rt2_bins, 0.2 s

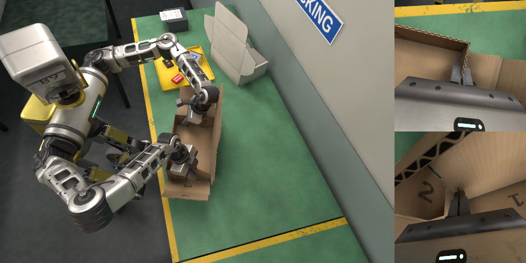R 496 -146 26, 41 -11 -90, 25 97 0, 2. L 422 75 33, -45 -2 -89, -3 100 0, 2. Base. Camera 537 -459 881, -6 50 -86, 99 12 1

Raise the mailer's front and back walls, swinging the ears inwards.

0 127 128 128 129 125 128 255 128 128 128 128 129 127 162 128 128 128
